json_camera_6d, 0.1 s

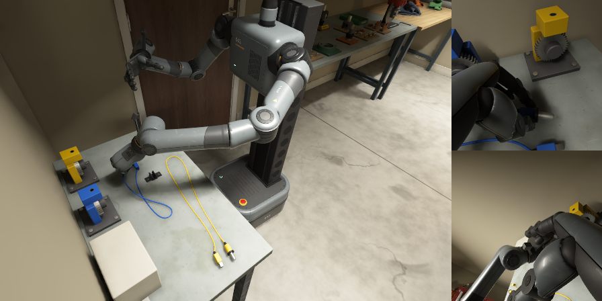R -287 -279 965, 68 55 -48, -73 52 -45, 96, tips 17 -13 122, 29 106 124, 6 107 125, -18 107 121. L -366 51 958, -27 37 89, 72 -53 44, 0, tips 12 -36 123, 25 -59 124, 6 -45 64, -14 -43 57. Base. Camera 769, 5 -72 -69
{"right": {"position": [-0.287, -0.279, 0.965], "rotation": [-0.003, -0.655, -0.756, -0.729, 0.519, -0.447], "gripper": 0.096, "thumb": [0.017, -0.013, 0.122], "index": [0.029, 0.106, 0.124], "middle": [0.006, 0.107, 0.125], "ring": [-0.018, 0.107, 0.121]}, "left": {"position": [-0.366, 0.051, 0.958], "rotation": [-0.637, -0.761, 0.123, 0.722, -0.533, 0.442], "gripper": 0.000, "thumb": [0.012, -0.036, 0.123], "index": [0.025, -0.059, 0.124], "middle": [0.006, -0.045, 0.064], "ring": [-0.014, -0.043, 0.057]}, "base": [0.000, 0.000, 0.000]}

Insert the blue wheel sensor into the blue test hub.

{"right": {"position": [-0.287, -0.279, 0.965], "rotation": [-0.003, -0.655, -0.756, -0.729, 0.519, -0.447], "gripper": 0.096, "thumb": [0.017, -0.013, 0.122], "index": [0.029, 0.106, 0.124], "middle": [0.006, 0.107, 0.125], "ring": [-0.018, 0.107, 0.121]}, "left": {"position": [-0.366, 0.043, 0.933], "rotation": [-0.642, -0.729, 0.238, 0.733, -0.494, 0.467], "gripper": 0.000, "thumb": [0.023, -0.067, 0.108], "index": [0.022, -0.029, 0.108], "middle": [0.006, -0.045, 0.064], "ring": [-0.013, -0.042, 0.057]}, "base": [0.000, 0.000, 0.000]}
